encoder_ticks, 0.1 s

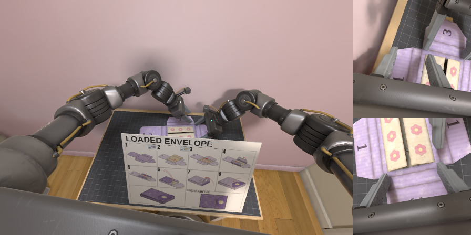R joints 62 18 -81 66 -58 10 -150, 544 -33 17, -12 62 -78, 98 19 0, 86. L joints 61 14 -69 60 -60 -2 -136, 613 21 44, 7 -60 -80, -98 -19 5, 52. Torso joints 784. Base. Camera 122 12 672, 60 9 -80, 15 -99 0
2754,2258,1125,2802,1388,2161,339,86,2746,2210,1260,2727,1363,2020,497,52,784,0,0,2048

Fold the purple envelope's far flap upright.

2747,2256,1119,2800,1391,2152,336,86,2751,2188,1244,2657,1377,2049,458,52,784,0,0,2048
